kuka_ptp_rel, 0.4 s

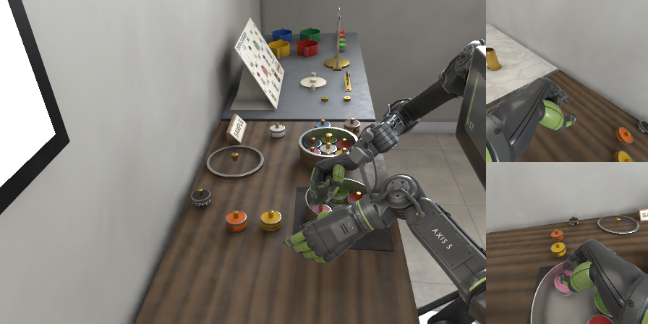R joints 28 34 -58 129 0 -72 108, 435 -23 77, 29 63 -72, 93 -37 4, 5, tips 16 33 124, 16 60 125, 7 45 63, -10 43 56, -22 42 51. L joints 41 65 -49 136 18 -78 134, 491 240 186, 61 -46 -64, -61 -79 -1, 13, tips 15 -27 124, 15 -66 125, 7 -44 74, -10 -40 66, -21 -39 60. Torso joints 463. Base. Camera 466 875 778, 15 -83 -54, -99 -13 -7

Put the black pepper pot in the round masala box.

R: PTP_REL {A1 8.16, A2 -0.84, A3 3.78, A4 -8.59, A5 9.13, A6 0.02, A7 -2.51}
R: GRIP(12.4)
R: SET_thumb({thumb_x -1.3, thumb_y -5.4, thumb_z 1.0})
R: SET_index({index_x -1.1, index_y 6.7, index_z 0.3})
R: SET_middle({middle_x 0.1, middle_y -1.7, middle_z 8.4})
R: SET_ring({ring_x 0.4, ring_y -1.5, ring_z 8.3})
R: SET_little({little_x 0.5, little_y -1.7, little_z 7.1})
L: PTP_REL {A1 -0.15, A2 0.01, A3 -0.07, A4 -0.02, A5 -0.20, A6 0.10, A7 0.09}
L: GRIP(13.4)
SET_torso({t1 1.0})
